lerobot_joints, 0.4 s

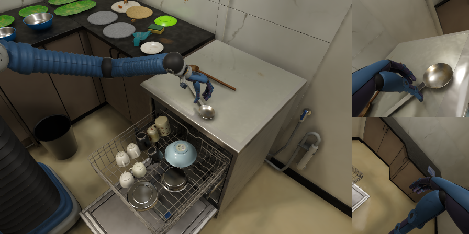R joints 91 21 -60 114 58 -113 76, 632 40 925, 0 0 -100, 100 0 0, 116, tips 15 -27 139, 23 111 142, 6 111 142, -11 112 137. L joints 13 59 19 97 26 -87 53, 621 857 681, 16 3 -99, -44 -89 -10, 36, tips 15 -16 144, 23 -67 142, 6 -67 142, -10 -68 137. Torso joints 300. Camera 1114 180 1439, -47 49 -73, 72 70 1
{"right_j1.pos": 91.1, "right_j2.pos": 21.3, "right_j3.pos": -60.5, "right_j4.pos": 114.4, "right_j5.pos": 57.8, "right_j6.pos": -113.5, "right_j7.pos": 76.3, "right_grip.pos": 100, "right_thumb_x.pos": 15.0, "right_thumb_y.pos": -27.0, "right_thumb_z.pos": 138.7, "right_index_x.pos": 23.0, "right_index_y.pos": 110.7, "right_index_z.pos": 142.2, "right_middle_x.pos": 6.0, "right_middle_y.pos": 111.0, "right_middle_z.pos": 142.1, "right_ring_x.pos": -10.5, "right_ring_y.pos": 111.5, "right_ring_z.pos": 137.5, "left_j1.pos": 12.7, "left_j2.pos": 58.6, "left_j3.pos": 19.4, "left_j4.pos": 96.6, "left_j5.pos": 26.5, "left_j6.pos": -87.2, "left_j7.pos": 53.5, "left_grip.pos": 31, "left_thumb_x.pos": 15.1, "left_thumb_y.pos": -15.6, "left_thumb_z.pos": 144.5, "left_index_x.pos": 22.8, "left_index_y.pos": -66.6, "left_index_z.pos": 141.8, "left_middle_x.pos": 5.9, "left_middle_y.pos": -67.0, "left_middle_z.pos": 142.0, "left_ring_x.pos": -10.4, "left_ring_y.pos": -67.5, "left_ring_z.pos": 137.4, "t1.pos": 299.5}

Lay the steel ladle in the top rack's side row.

{"right_j1.pos": 91.1, "right_j2.pos": 21.3, "right_j3.pos": -60.5, "right_j4.pos": 114.4, "right_j5.pos": 57.8, "right_j6.pos": -113.5, "right_j7.pos": 76.3, "right_grip.pos": 100, "right_thumb_x.pos": 15.0, "right_thumb_y.pos": -27.0, "right_thumb_z.pos": 138.7, "right_index_x.pos": 23.1, "right_index_y.pos": 110.7, "right_index_z.pos": 142.2, "right_middle_x.pos": 6.1, "right_middle_y.pos": 110.9, "right_middle_z.pos": 142.1, "right_ring_x.pos": -10.6, "right_ring_y.pos": 111.5, "right_ring_z.pos": 137.5, "left_j1.pos": 12.3, "left_j2.pos": 58.2, "left_j3.pos": 19.3, "left_j4.pos": 96.3, "left_j5.pos": 26.0, "left_j6.pos": -86.5, "left_j7.pos": 53.6, "left_grip.pos": 31, "left_thumb_x.pos": 15.2, "left_thumb_y.pos": -15.8, "left_thumb_z.pos": 144.5, "left_index_x.pos": 23.0, "left_index_y.pos": -66.0, "left_index_z.pos": 142.2, "left_middle_x.pos": 5.9, "left_middle_y.pos": -66.3, "left_middle_z.pos": 142.1, "left_ring_x.pos": -10.4, "left_ring_y.pos": -67.5, "left_ring_z.pos": 137.4, "t1.pos": 299.6}
